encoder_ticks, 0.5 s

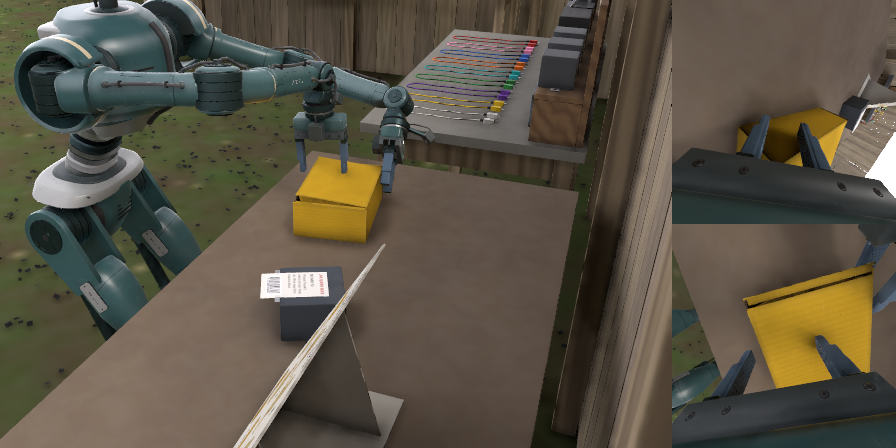R joints 94 -4 -101 73 93 -79 -17, 466 94 96, 7 1 -100, 100 5 7, 84. L joints 66 31 -68 54 113 -70 13, 602 144 51, 5 -71 -70, 3 -70 71, 40. Torso joints 359. Base. Camera 912 -1336 747, -25 85 -47, 96 28 1
3113,2007,904,2876,3103,1146,1856,84,2804,2403,1269,2660,3329,1254,2191,40,359,0,0,2048

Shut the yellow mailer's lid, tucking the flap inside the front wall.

3095,1992,892,2827,3141,1144,1817,84,2805,2401,1270,2653,3330,1252,2188,40,358,0,0,2048
